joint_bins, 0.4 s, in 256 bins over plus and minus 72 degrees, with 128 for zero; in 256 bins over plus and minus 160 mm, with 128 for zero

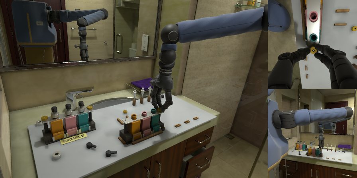R joints 106 61 -116 113 -76 2 154, 667 -421 944, 0 0 -100, 98 -22 0, 13, tips 0 -18 176, 15 17 177, -15 18 177. Torso joints 733. Base. Camera 192 242 1348, 67 -65 -37, -68 -73 6

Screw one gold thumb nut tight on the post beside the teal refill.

127 128 129 128 128 128 142 0 128 128 128 128 128 128 128 128 128 128 128 128 128
